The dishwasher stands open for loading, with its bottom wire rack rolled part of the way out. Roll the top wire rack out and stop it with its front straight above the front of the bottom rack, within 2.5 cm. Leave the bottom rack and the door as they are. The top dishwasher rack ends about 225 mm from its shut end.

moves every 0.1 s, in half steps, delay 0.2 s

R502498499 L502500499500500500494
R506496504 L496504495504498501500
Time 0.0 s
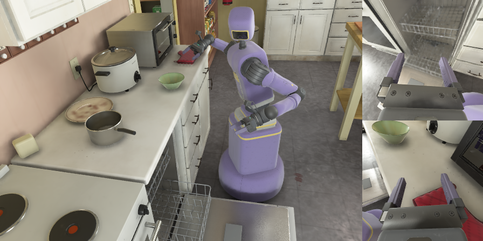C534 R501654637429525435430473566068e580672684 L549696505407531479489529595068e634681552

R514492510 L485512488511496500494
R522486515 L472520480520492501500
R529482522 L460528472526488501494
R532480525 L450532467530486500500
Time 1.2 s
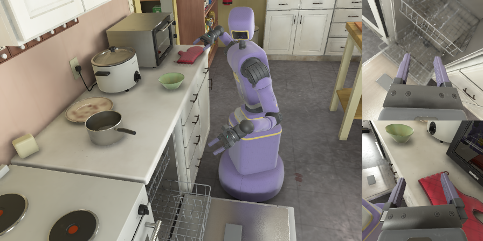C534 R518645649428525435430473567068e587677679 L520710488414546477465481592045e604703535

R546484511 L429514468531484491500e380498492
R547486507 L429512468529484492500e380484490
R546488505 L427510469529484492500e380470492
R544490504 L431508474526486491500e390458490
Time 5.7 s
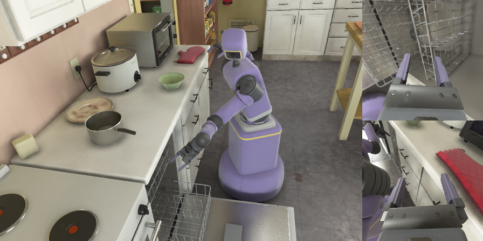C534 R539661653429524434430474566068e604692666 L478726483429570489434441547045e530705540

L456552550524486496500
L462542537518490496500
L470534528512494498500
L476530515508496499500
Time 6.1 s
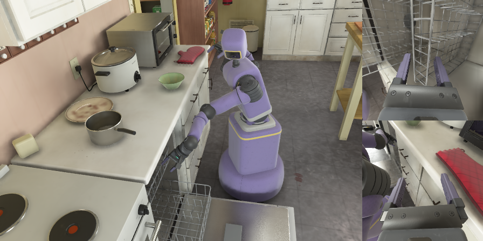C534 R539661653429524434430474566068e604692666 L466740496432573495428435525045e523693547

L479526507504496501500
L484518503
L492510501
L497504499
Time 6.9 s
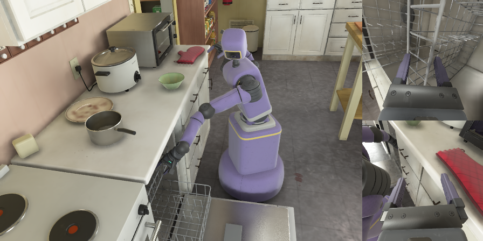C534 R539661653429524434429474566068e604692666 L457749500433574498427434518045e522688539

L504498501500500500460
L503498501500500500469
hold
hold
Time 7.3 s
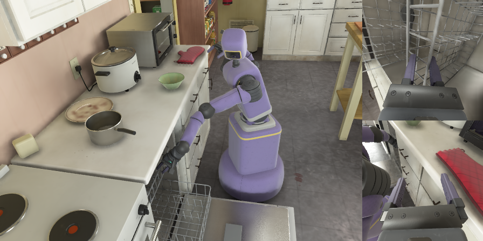C534 R539661653429524434430474566068e604692666 L458749500433574498427434519024e522688540

hold
hold
L512502498
L524502496e499494503
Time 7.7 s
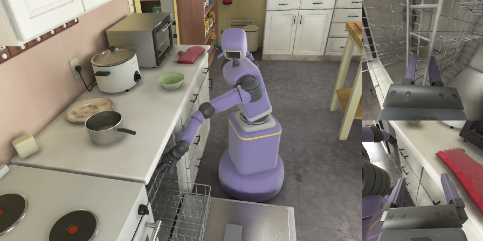C534 R539661653429524434429474566068e604692666 L458749500435576497425436519023e522688539

L539502490501500504500
L553502488
L567502485501500502500
L574502482
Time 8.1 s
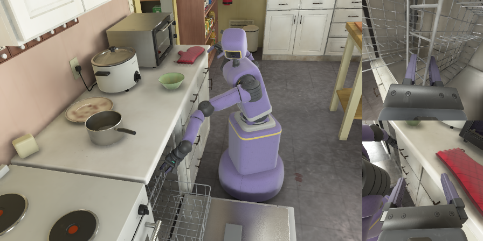C534 R539661653429524434429474566068e604691666 L463749499435576497425436519022e521686542

L578502481503500501500
L580502480502500499500
L580502480
L580502480503500501500
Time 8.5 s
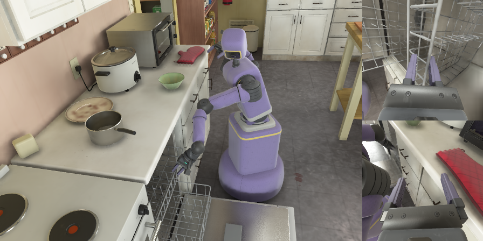C534 R539661653429524434429474566068e604692666 L479749495436577496424438519022e520685544

L580502480503500501500
L578502481503500501500
L569502484
L555502487501500502500
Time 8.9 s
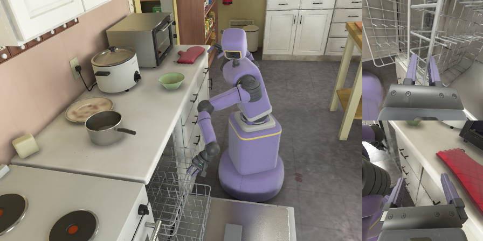C534 R539661653429524434430474566068e604692666 L497749490439579496422440520020e521686542

L539502490
L527502492
L518502496
L510502499
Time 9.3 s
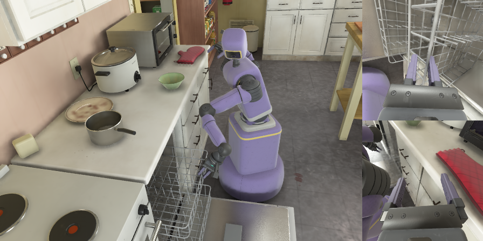C534 R539661653429524434430474566068e604691666 L510748487440580496421442520020e523688538

L504502499
L502502499
hold
hold
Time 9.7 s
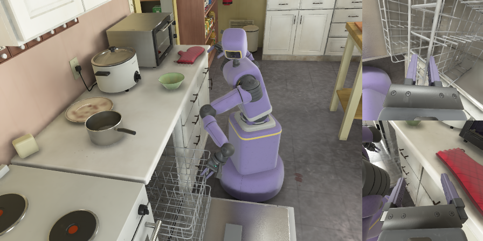C534 R539661653429524434429474566068e604691666 L513748486440580496421442520019e523689536

L500502500502500506526
hold
hold
hold
hold
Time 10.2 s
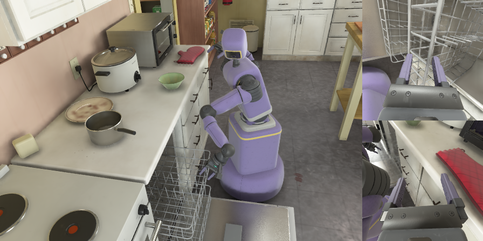C534 R539661653429524434429474566068e604691666 L513749486439579496422441520044e523689536

L502498499500500500500
L506486500
L514464497
L526442489500500500523
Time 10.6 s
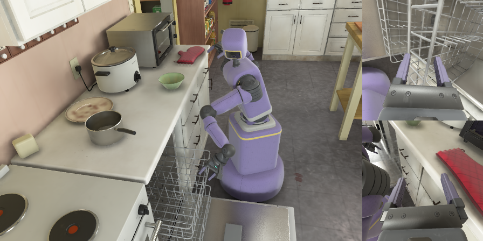C534 R539661653429524434429474566068e604691666 L513749486439579497422440520045e523689536

L538426476
L542428464
L540440458
L533456461e513470453
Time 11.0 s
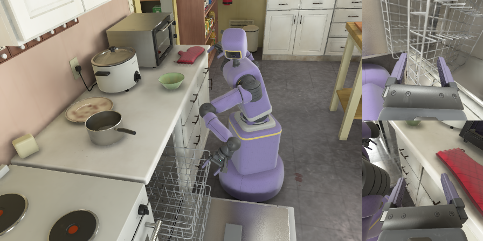C534 R539661653429524434430474566068e604691666 L519735483439579496422441520065e523684533

L523472470e510464462
L513484483e506474476
L506494494
L502498499
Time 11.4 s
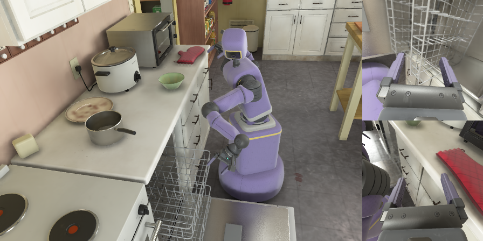C534 R539661653429524434429474566068e604692666 L525727475439579497422441520068e525678523

hold
hold
hold
hold
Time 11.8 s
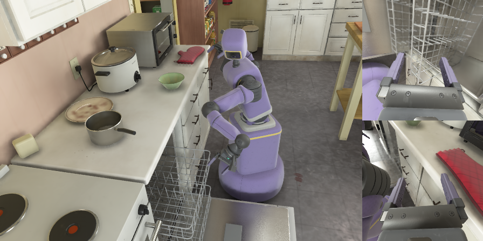C534 R539661653429524434429474566068e604692666 L525727474439579497422441520068e525676522

hold
hold
hold
hold
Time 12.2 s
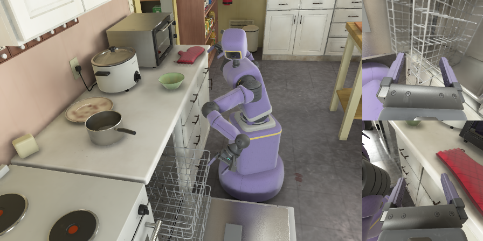C534 R539661653429524434429474566068e604692666 L525727474439579496422441520068e525676522

done
